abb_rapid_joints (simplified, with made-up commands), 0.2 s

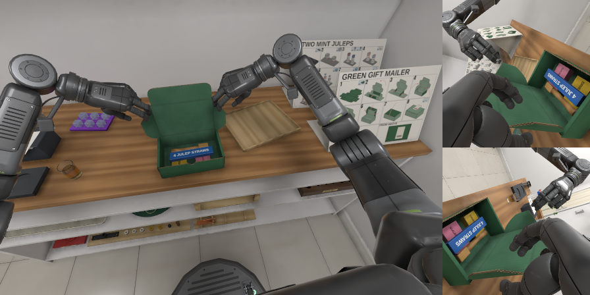R joints 62 32 -34 81 94 -84 -77, 554 -136 1022, 37 26 -89, -27 95 16, 43, tips 15 18 125, 24 76 126, 6 76 126, -10 40 66, -21 39 59. L joints 61 33 -34 82 94 -84 -77, 552 144 1021, 37 -25 -89, 26 95 -16, 43, tips 15 -18 125, 23 -76 125, 6 -76 125, -10 -40 66, -21 -39 60. Torso joints 298. Base. Head -12 48. Camera 88 -16 1385, 63 -14 -77, -21 -98 1
T_ROB_R: MoveAbsJ [61.7,32.2,-34.2,81.3,94.1,-83.9,-77.3], v10, fine, tool0;
T_ROB_R: g_MoveTo 42.9;
T_ROB_R: Set_thumb [15.3,17.8,124.5];
T_ROB_R: Set_index [23.9,75.6,125.7];
T_ROB_R: Set_middle [6.3,75.9,125.6];
T_ROB_R: Set_ring [-9.9,40.3,65.7];
T_ROB_R: Set_little [-21.0,39.0,59.5];
T_ROB_L: MoveAbsJ [61.2,33.5,-34.1,81.9,94.5,-83.7,-77.1], v10, fine, tool0;
T_ROB_L: g_MoveTo 43.5;
T_ROB_L: Set_thumb [15.2,-17.6,124.5];
T_ROB_L: Set_index [23.4,-76.3,125.4];
T_ROB_L: Set_middle [6.0,-75.9,124.9];
T_ROB_L: Set_ring [-9.8,-40.3,66.2];
T_ROB_L: Set_little [-21.2,-39.0,59.9];
Set_torso [298.4];
Set_base [0.0,0.0,0.0];
Set_head [-11.9,48.0];

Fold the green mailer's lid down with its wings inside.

T_ROB_R: MoveAbsJ [61.4,31.9,-34.4,80.8,93.8,-83.5,-77.9], v10, fine, tool0;
T_ROB_R: g_MoveTo 41.5;
T_ROB_R: Set_thumb [15.4,19.4,124.5];
T_ROB_R: Set_index [23.9,74.6,125.7];
T_ROB_R: Set_middle [6.3,74.8,125.6];
T_ROB_R: Set_ring [-10.0,40.2,65.3];
T_ROB_R: Set_little [-21.1,39.4,59.0];
T_ROB_L: MoveAbsJ [60.9,33.1,-34.3,81.4,94.2,-83.4,-77.7], v10, fine, tool0;
T_ROB_L: g_MoveTo 43.1;
T_ROB_L: Set_thumb [15.4,-18.0,124.5];
T_ROB_L: Set_index [23.5,-75.9,125.5];
T_ROB_L: Set_middle [6.5,-76.1,125.1];
T_ROB_L: Set_ring [-9.8,-40.3,66.6];
T_ROB_L: Set_little [-20.6,-38.6,59.9];
Set_base [0.2,0.0,0.0];
